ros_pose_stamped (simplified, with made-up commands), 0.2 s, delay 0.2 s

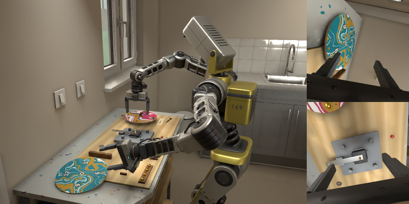R 487 22 161, 0 0 -100, -97 -23 0, 110. L 362 467 119, 91 25 -32, 30 11 95, 79. Base. Camera -228 1180 651, 45 -84 -30, -88 -47 1
right_pose: {position: {x: 0.4875, y: 0.0218, z: 0.1611}, orientation: {x: 0.785, y: -0.620, z: 0.000, w: 0.003}}
right_gripper: {position: 0.1100}
left_pose: {position: {x: 0.3615, y: 0.4674, z: 0.1191}, orientation: {x: 0.483, y: 0.653, z: 0.460, w: 0.359}}
left_gripper: {position: 0.0793}
base: {forward: 0.0000, left: 0.0000, turn_left: 0.000}

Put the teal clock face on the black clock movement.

right_pose: {position: {x: 0.4874, y: 0.0218, z: 0.1613}, orientation: {x: 0.785, y: -0.620, z: 0.000, w: 0.003}}
left_pose: {position: {x: 0.3802, y: 0.4251, z: 0.1216}, orientation: {x: 0.464, y: 0.626, z: 0.443, w: 0.443}}
base: {forward: 0.0000, left: -0.0001, turn_left: 0.000}
